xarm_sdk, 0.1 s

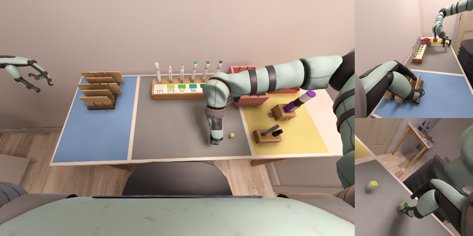R 280 -135 56, 0 0 -100, -100 -2 0, 15, tips 13 20 105, 13 58 106, 5 36 62. L 407 439 205, -44 -36 -82, -64 76 1, 15, tips 13 -20 104, 13 -59 105, 6 -36 62. Base. Head 0 57. Camera 122 2 553, 44 0 -90, 0 -100 0
right.set_servo_cartesian([279.9, -134.8, 55.5, -179.9, -0.1, -88.8])
right.set_gripper_position(154)
right.move_thumb(12.9, 20.1, 104.6)
right.move_index(12.7, 58.3, 105.6)
right.move_middle(5.1, 36.3, 61.9)
left.set_servo_cartesian([407.2, 438.6, 205.2, 179.6, -34.5, -139.7])
left.set_gripper_position(162)
left.move_thumb(13.2, -19.9, 104.5)
left.move_index(13.0, -59.1, 105.1)
left.move_middle(5.6, -36.5, 61.8)
base.move(0.0, 0.0, 0.0)
head.move(0.0, 57.2)

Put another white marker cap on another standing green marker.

right.set_servo_cartesian([279.7, -134.4, 36.9, -180.2, -0.1, -91.5])
right.set_gripper_position(143)
right.move_thumb(12.9, 21.6, 104.6)
right.move_index(12.6, 56.2, 105.5)
right.move_middle(4.7, 36.9, 61.7)
left.set_servo_cartesian([407.5, 438.3, 205.2, 179.6, -34.5, -139.7])
left.set_gripper_position(165)
left.move_thumb(13.3, -19.8, 104.5)
left.move_index(12.9, -59.3, 105.6)
left.move_middle(5.6, -36.5, 61.7)
base.move(0.0, 0.1, 0.0)
